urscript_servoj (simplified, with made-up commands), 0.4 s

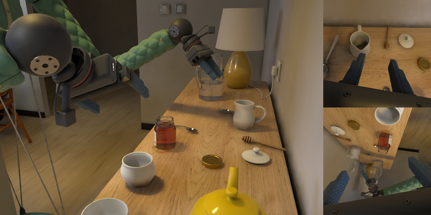R joints 18 44 -20 112 86 -71 107, 701 -232 1063, 18 76 -62, -93 -6 -35, 110. L joints 20 21 -14 106 -155 73 5, 855 229 1021, 68 -22 -70, -29 -96 2, 44. Torso joints 883. Camera 946 -720 1239, -28 90 -34, 96 29 -1
right: servoj([0.3139, 0.7736, -0.3516, 1.9499, 1.5077, -1.2329, 1.8665])
right: rq_move(0)
left: servoj([0.3424, 0.3618, -0.2513, 1.8468, -2.7070, 1.2659, 0.0877])
left: rq_move(154)
set_torso([0.883])

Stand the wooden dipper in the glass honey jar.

right: servoj([0.3138, 0.7741, -0.3511, 1.9525, 1.5076, -1.2328, 1.8684])
left: servoj([0.4497, 0.2574, -0.3245, 1.5963, -2.7854, 1.1685, 0.0712])
